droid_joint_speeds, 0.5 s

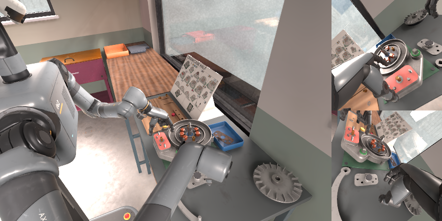R joints 17 69 -27 117 76 -54 -13, 532 -249 131, 1 -2 -100, 64 77 -1, 42, tips 17 18 123, 26 76 125, 6 76 124, -13 41 66. L joints 13 26 -47 129 1 -95 56, 450 52 130, -6 -4 -100, -100 2 6, 60, tips 17 5 123, 28 -98 125, 6 -44 75, -13 -40 66. Torso joints 759. Base. Camera 286 -575 702, 24 78 -58, 93 -35 -8

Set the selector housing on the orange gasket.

[0.17, -0.19, -0.16, -0.18, 0.23, -0.12, -0.58, 0.41, 0.000, 0.000, 0.000, 0.000, 0.000, 0.000, 0.000, 0.000, 0.000, 0.000, 0.000, 0.000, -0.19, 0.35, 0.44, 0.07, 0.35, 0.29, -0.30, 0.71, 0.001, -0.035, -0.030, -0.004, 0.040, -0.031, 0.000, 0.000, 0.000, 0.000, 0.000, 0.000, -0.002, 0.000, 0.000, 0.000]
